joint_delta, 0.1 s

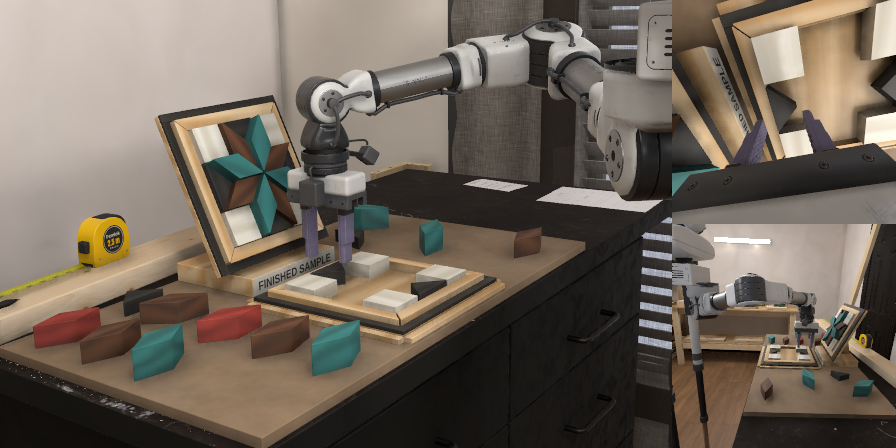R joints 51 105 -94 110 -77 81 -33, 708 32 75, 0 0 -100, -100 0 0, 51. Torso joints 687. Base. Camera -95 1076 460, 58 -77 -25, -80 -59 -4

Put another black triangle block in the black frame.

R443520518467525520531500 B500500500
